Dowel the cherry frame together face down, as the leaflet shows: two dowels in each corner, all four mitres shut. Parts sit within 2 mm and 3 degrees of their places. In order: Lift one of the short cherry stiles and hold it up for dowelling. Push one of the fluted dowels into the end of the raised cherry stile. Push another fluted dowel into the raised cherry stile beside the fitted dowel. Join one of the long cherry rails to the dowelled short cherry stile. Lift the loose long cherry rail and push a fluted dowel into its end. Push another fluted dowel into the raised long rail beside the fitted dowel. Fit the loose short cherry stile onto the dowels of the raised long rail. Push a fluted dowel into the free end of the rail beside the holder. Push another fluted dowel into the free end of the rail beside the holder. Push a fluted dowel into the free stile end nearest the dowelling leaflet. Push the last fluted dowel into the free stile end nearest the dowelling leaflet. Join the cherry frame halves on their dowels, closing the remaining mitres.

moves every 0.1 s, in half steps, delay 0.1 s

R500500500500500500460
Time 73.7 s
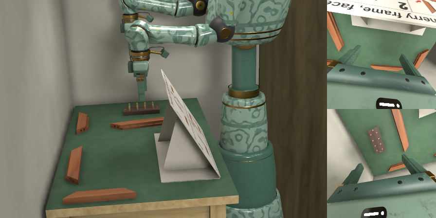C520 R461624783499600500497500400110e533579791 L476640677501600500497500400110e547586691

R497486501499500508460 L500484500
R497466503501500520460e521514519 L500458500500500500460e497498503
R494440504503500533460e536522530 L503436499500502500460e493498506
R492418503501500548460 L502424494500508500468e486496508
R490404503499500553488 L497432480500526500500e479494492
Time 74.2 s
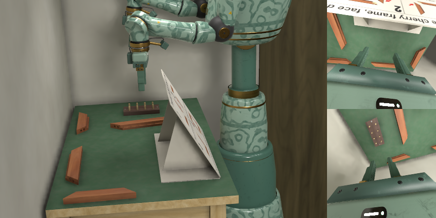C520 R460614784480598501497500400025e537581794 L476630677500600500496500400063e546586692

R490402503501500554500 L492450459501550498500e475494469
R491418501502500546500 L486468441501572498500
R492442499501500532500 L483478432500586500500
R494466500499500519500 L483480427500590500500
R497486501 L483482425500592500500
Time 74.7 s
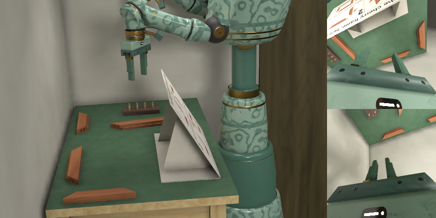C520 R458593784444583501498500400022e547586802 L473619663501600500440500420064e540585681

L485484432500586500500
L488484440499574502500
L490486453499560502500
L492490465500546500500
L491490467500544500500
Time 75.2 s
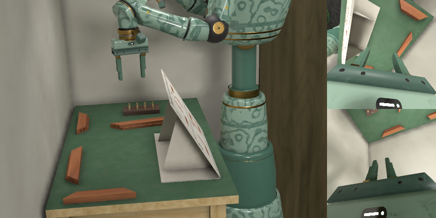C520 R457592784443582501498500400022e547586803 L469615647501600500403501477064e537580661

L490488458499552502500
L490488447499566502500
L486484435500580500500
L484482428500588500500e484464451
L483480427499592502500e484464458
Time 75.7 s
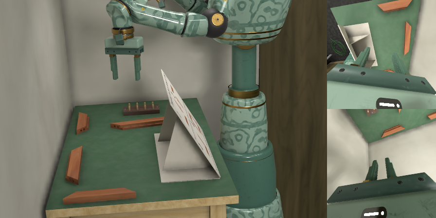C520 R458592784443582501498500400022e547586803 L465611631501600500410501544064e534571645

L484482434499586502500
L486482441499576502500
L492488454500558500500
L495490468500542500500
L496494482499524502500
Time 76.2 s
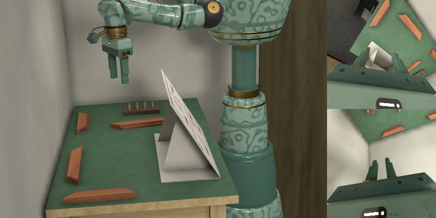C520 R457592784443582501498500400022e547586803 L462608617501600500451500587064e531563638

hold
hold
L502500501500500500500
hold
L500498500
L499498502e506488483
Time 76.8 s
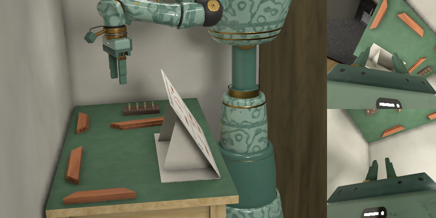C520 R457592784443582501498500400022e547586803 L462608616500600500457500590064e530562637

Le512474464
Le514466458
Le511462459
Le510460463
Le506460466
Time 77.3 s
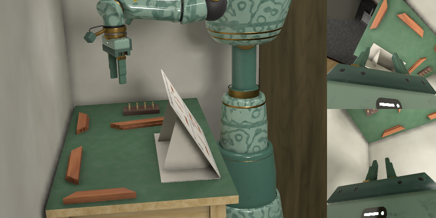C520 R458592784443582501498500400022e547586803 L461607616500600499457501590064e533555629

Le502460471
L502500501e503462475
Le501474485
hold
hold
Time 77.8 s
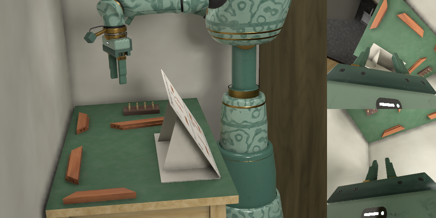C520 R457592784443582501498500400022e547586803 L462607616500600500457500590064e533546622

hold
B499501499
B498505496
B497509493
B495514489
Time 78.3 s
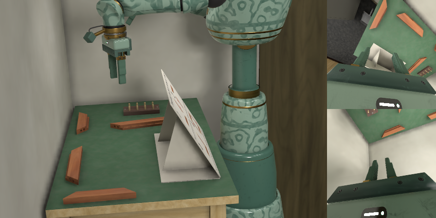C520 R458592784443582501497499400022e548586802 L461607616500600500458500591064e533546621

B492518486
B491522482
B490526479
B488529477
B487532475
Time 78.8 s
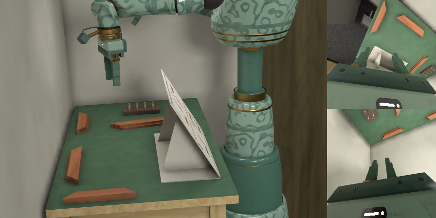C520 R465592779443582505490499400022e555586793 L457607611500600500464500593064e530546613

B487535473
B486536471
B486537470
B486538471
B485538471
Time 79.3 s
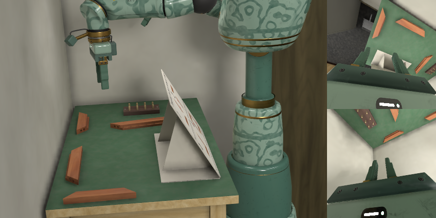C520 R476592771444582511480500402022e567586776 L450607605500600500474500597064e523546599

B485536471
B487535472
B488533474
B488530476
R500500502 B489527479
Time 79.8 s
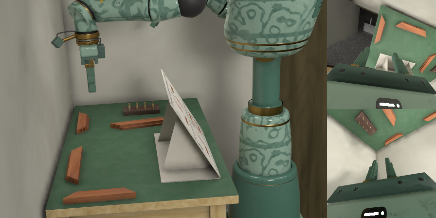C520 R486592761445582517470500405022e576586757 L443607599500600500484500599064e514546586

B490524481
B492520484
B494516488
B496511491
B497506495
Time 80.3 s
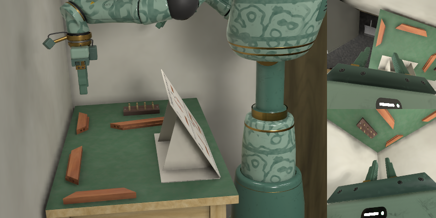C520 R491592755446582520464500407022e582586744 L438607596500600500490500600064e508546578

hold
hold
hold
hold
hold
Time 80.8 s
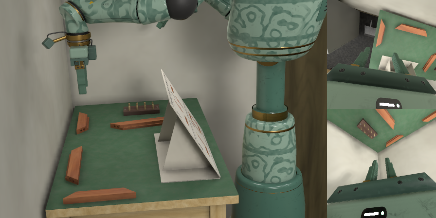C520 R492592755446582520464499407022e582586742 L438607596500600500491500600064e507546577

hold
R502506500e500506500 L502504500e500506500
R502514502e500516500 L502514502e500514500
R502524500e500524500 L500524502e500522500
R500530500e498532500 L500530500e500530498
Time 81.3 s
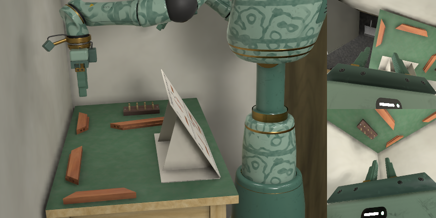C520 R492595755446582520464500407022e583589743 L438611596500600500491500600064e507549577

R500538500e500540500 L500538498e500538498
R500546500e502544502 L500546500e500544500
R500552500e504544504 L500552500e500546502
R500550500e504544502 L502548500e500544502
R502542500e502542500 L502542500e500542500
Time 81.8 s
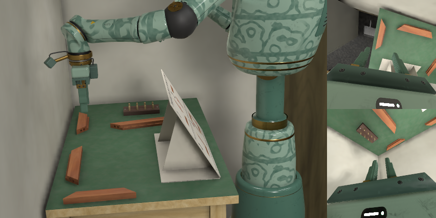C520 R491607755447582520464500407022e583598743 L438622596500600500491500600064e507558577

R502538500e500542500 L500538500e500540498
R502540500e500542500 L500540500e500540498
R500542502e500542500 L500542500e500540500
R500544502e500542500 L500544500e500542500
R500540500e500542500 L502540500e500542498
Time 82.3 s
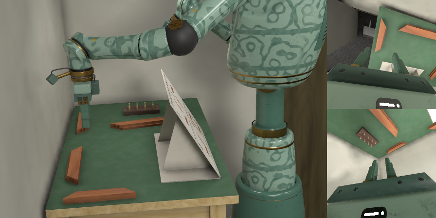C520 R491618755446582520464500407022e583609743 L438634596500600500491500600064e507569577

R502542500e500542500 L502540500e500540498
R502540500e500542498 L500540500e498540498
R502542500e500542500 L500542500e498542500
R500540500e498542500 L500540500e500540498
R500538500e498542498 L502538500e500540498
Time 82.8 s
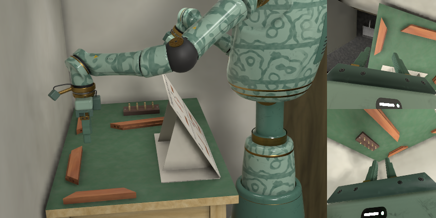C520 R492630755446582520464500407022e583621743 L438645596500600500491500600064e507580577

R500540500e498542500 L502540500e500540498
R502540500e498542500 L502540500e498540498
R502540500e498542500 L500540500e498540498
R500542500e498542500 L500540500e498540498
R500542500e498542500 L500542500e498540498
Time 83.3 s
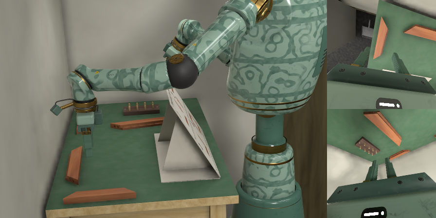C520 R492641755447582520464500407022e583632743 L438656596500600500491500600064e507591576

R500540500e498542498 L502540500e498540498
R500540500e498542500 L502540502e498540498
R502540500e498542500 L500540500e498540498
R502540500e498542500 L500540500e498538498
R500538500e498542498 L500538500e498536496
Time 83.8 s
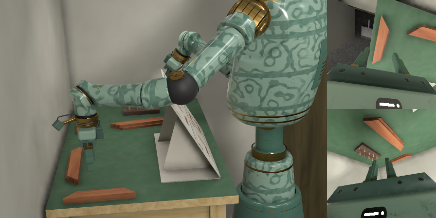C520 R491654755447582520464500407022e583646743 L438669596500600500491500600064e507604575

R500540500e498542500 L502538500e498538496
R500538500e496542498 L502536500e498538496
R502530500e494542496 L502532500e498534494
R502520500e490536494 L500522500e498528494
R500512500e494522496 L500512500e498516496
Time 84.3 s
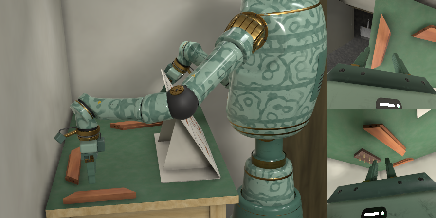C520 R492662755446582520464500407022e582657742 L438678596500600500491500600064e506613573

R500504500
hold
hold
hold
hold
L502512500
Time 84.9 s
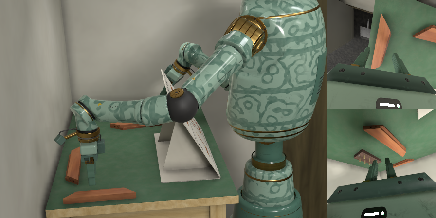C520 R491663755446582520464500407022e581658742 L438678596500600500491500600064e506614573

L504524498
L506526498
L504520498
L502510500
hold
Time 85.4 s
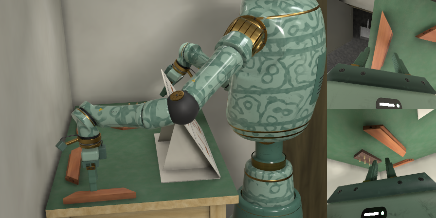C520 R491663755446582520464500407022e581658742 L439683595500600500491500600064e507616574

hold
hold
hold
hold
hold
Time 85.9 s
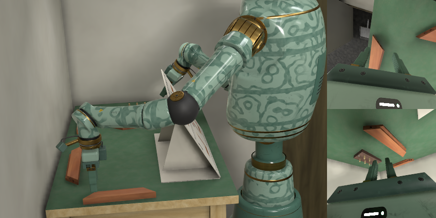C520 R491663755446582520464500407022e581658742 L439683596500600500491500600064e507616574

L528500498
L554498497
L560496495502498500500
L552498495
L532500498500498498500
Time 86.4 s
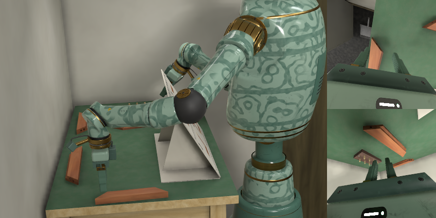C520 R492663755446582520464500407022e581658742 L447683595499600500490500599064e512612567

L512500500
hold
hold
hold
hold
hold
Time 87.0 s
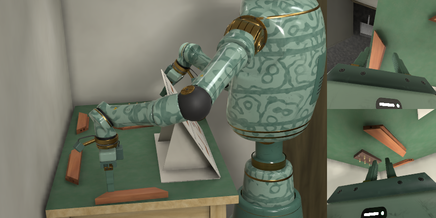C520 R492663755446582520464500407022e581658742 L451683595500600500489500599064e514610564

L524498498
L548498497
L554498495
L548498497
L528498498
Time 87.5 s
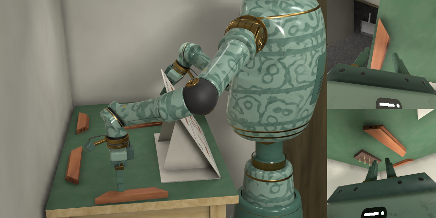C520 R492663755446582520464500407022e581658742 L460683594500600500489500599064e518604560

hold
hold
hold
hold
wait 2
L500522500500498500500
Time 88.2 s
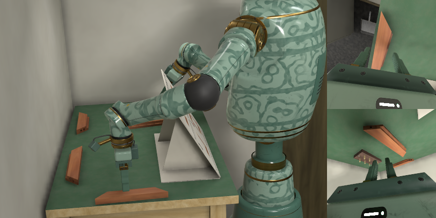C520 R491663755446582520464500407022e581658742 L462683594500600500489500599064e519601558

L500542500
L500548500
L500542502
L502526502
hold
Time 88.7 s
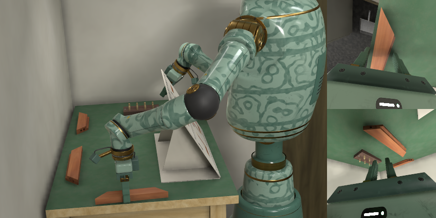C520 R491663755446582520464500407022e581658742 L462693594501600500488500599064e519608561

hold
L500498500
L500498500500500500460
L500498500500500500460
L500498500500500500460
L500500500500500500490
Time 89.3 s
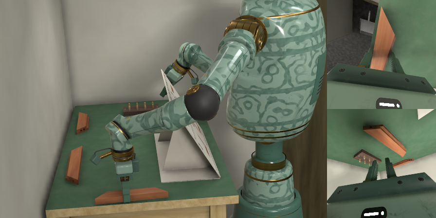C520 R491663755446582520464500407022e581658742 L462693594500600500488500599044e519609561

L500500500500500500490
L500500500500500500490
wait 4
R494500506510488496500 L502472500
R486500514520472492500 L498444506500502500500
R476500524532456488500 L482424526500508500500
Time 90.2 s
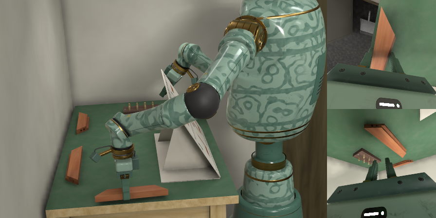C520 R490663756447582521470505405022e581658743 L462689594500600500488500599044e519607560

R470500530544442487500 L467416552500516500500
R464500536552430483500 L457412567500520500500
R460498538556426481500 L451410575500522500500
R460498538556424479500 L453408579500524500500
R460498536556426479500 L457408583500524500500
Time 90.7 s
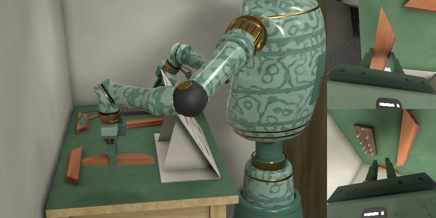C520 R481663764445579527530548417022e575651765 L452666610500600500505500600044e512607565

R466498534550434481500 L465412588500524500500
R472498528542444485500 L475416590500526500500
R478498520532456488500 L485424584500526500500
R482498516528464488500 L495434576500522500500
R478498518532460486500 L501448568500520500500
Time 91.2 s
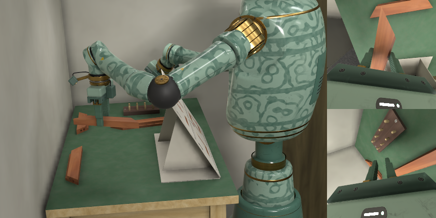C520 R473663772443577530570564468022e569640781 L445644633500600500528500596044e495607581

R472498524542450483500 L507454564500518500500
R466498530550438477500 L513448578500522500500
R462498536556432473500 L521440594500526500500
R462498538560430473500 L527440600500528500500
R462498538560430473500 L531446596502528498500e467452562
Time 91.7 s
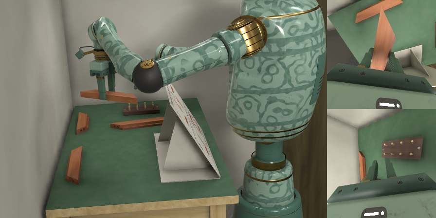C520 R464663780443575534581546537022e563629788 L448630655500600500548501588044e485599595

R464496532556434475500 L529458578502522498500e475448550
R468496526548444477500 L529468562502518500500
R478496520536460482500 L541470569502520500500
R486498512524472490500 L557470585500522500500
R494498506512486496500 L571472595500524500500
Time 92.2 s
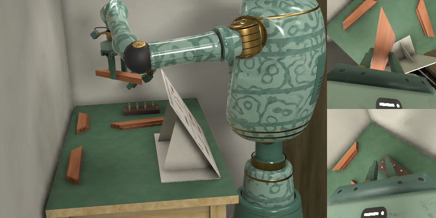C520 R455663787440571537553502585022e556619791 L459619679500600500567500574044e478586613

L579476597500526500500
L585480593500526500500
L587484591502526500500
L587488587502524498500
L583490581500522498500e513496588
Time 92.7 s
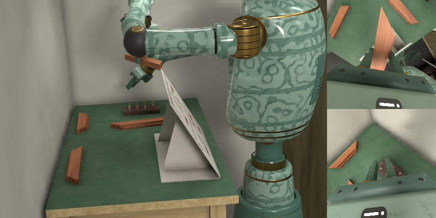C520 R455663788440571537552500585022e556619791 L479614702500600500582500558044e477581631

L567492563500518500500e513500570
L547496543502512500500e511498548
L524498520
hold
hold
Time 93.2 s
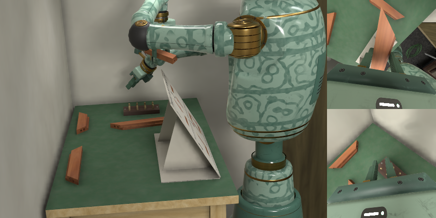C520 R455663788440571537552500585022e556618791 L492613715500600500588500548044e480580647

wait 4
R502498500 L502498498
hold
hold
hold
R500498498e502512494 L500498500
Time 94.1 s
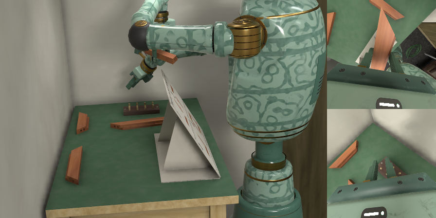C520 R455663788440571537552500585022e556619792 L492613714500600500588500548044e480580646

Re508534482
Re510548472
Re510552464
R502500500e508552460
Re509548454
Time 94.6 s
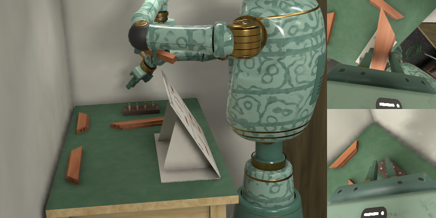C520 R455663787440571536552500586022e558627786 L492613714500600500588500548044e480580646

Re505546450
Re503542446
R502500498e499540442
Re499530448
R502500500500500500500
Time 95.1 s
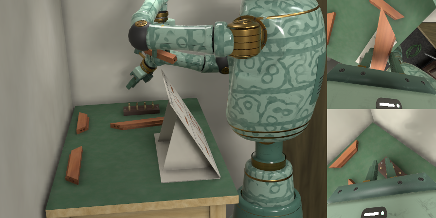C520 R455663788439571536552500586022e559639773 L492613714500600500588500548044e480580646

hold
hold
hold
hold
B499498501
B497493505
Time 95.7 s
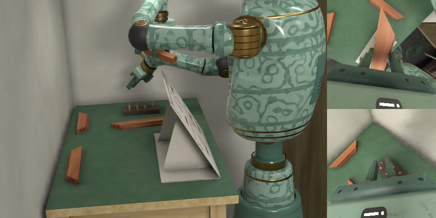C520 R455663788440571536552500586022e559641769 L492613714500600500588500548044e480580646

B495485511
B492478516
B490471521
B488465525
B487460529
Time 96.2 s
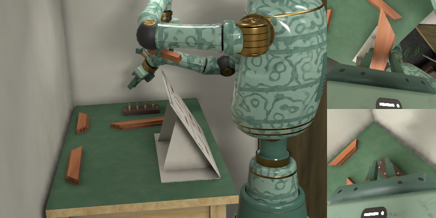C520 R456663789438571534548500588022e561641776 L497613717500600500585499552044e488580649

B486457531
B486456532
B485456531
B486458530
B487461528
